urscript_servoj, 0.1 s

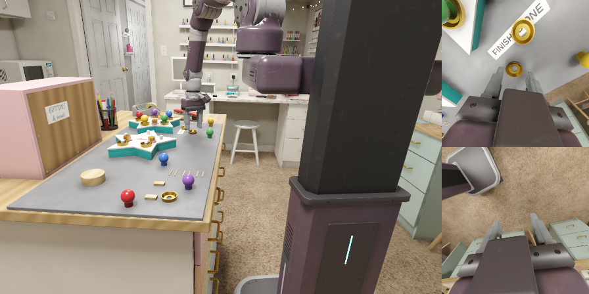R joints 14 23 32 115 0 11 -90, 349 -258 178, 0 0 -100, 98 -22 0, 63. L joints 24 58 31 70 0 21 6, 451 361 41, 0 0 -100, 49 -87 0, 50. Torso joints 868. Base. Camera -646 351 348, 93 -10 -35, -10 -100 2
servoj([0.2361, 0.3973, 0.5532, 2.0037, -0.0073, 0.1866, -1.5779]) # right
rq_move(84) # right
servoj([0.4141, 1.0047, 0.5448, 1.2160, -0.0046, 0.3734, 0.1001]) # left
rq_move(119) # left
set_torso([0.868])
set_base([0.000, 0.000, 0.0000])

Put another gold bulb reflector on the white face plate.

servoj([0.2354, 0.3975, 0.5530, 2.0033, -0.0081, 0.1873, -1.5763]) # right
servoj([0.4182, 1.0329, 0.5386, 1.1922, -0.0044, 0.3751, 0.0957]) # left
set_base([0.000, 0.000, 0.0002])
